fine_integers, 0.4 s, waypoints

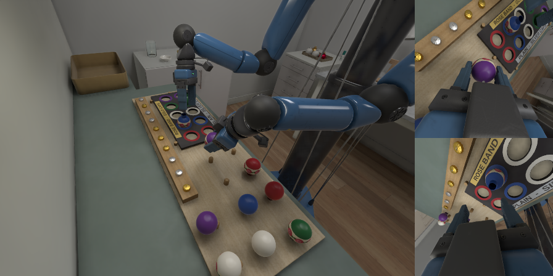R 464 -355 136, 18 31 -93, -84 -45 -31, 75. L 508 -164 114, -3 -60 -80, -90 -33 28, 53. Base. Camera 836 130 511, -53 -53 -66, -74 67 7
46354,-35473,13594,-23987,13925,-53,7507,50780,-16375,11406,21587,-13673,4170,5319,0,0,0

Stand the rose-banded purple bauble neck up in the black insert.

46153,-30646,16370,-20822,12387,1280,7507,50512,-16209,14127,19018,-11108,4901,4705,-2,19,2
